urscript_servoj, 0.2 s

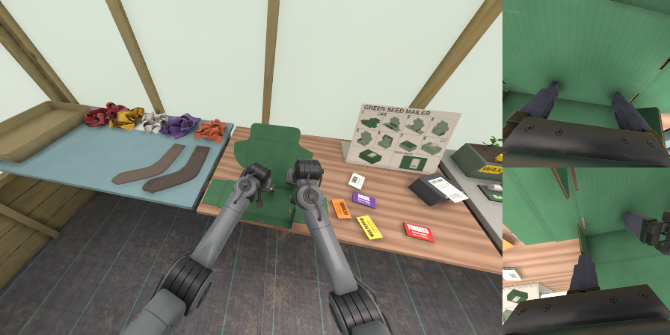R joints 40 0 -20 80 20 -93 7, 694 -156 99, 47 -7 -88, 14 99 0, 0. L joints 49 -13 -21 50 -9 -79 25, 705 -9 19, 35 -5 -94, 15 99 0, 94. Torso joints 319. Base. Camera 241 5 672, 68 4 -73, 6 -100 0
servoj([0.6919, 0.0074, -0.3577, 1.4019, 0.3526, -1.6183, 0.1168]) # right
rq_move(255) # right
servoj([0.8481, -0.2295, -0.3589, 0.8694, -0.1551, -1.3867, 0.4325]) # left
rq_move(1) # left
set_torso([0.319])
set_base([0.000, 0.000, 0.0000])

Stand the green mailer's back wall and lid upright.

servoj([0.6518, 0.0138, -0.3654, 1.4345, 0.3605, -1.6485, 0.1228]) # right
rq_move(254) # right
servoj([0.8314, -0.2250, -0.3644, 0.8619, -0.1530, -1.3696, 0.4345]) # left
rq_move(0) # left
set_torso([0.317])
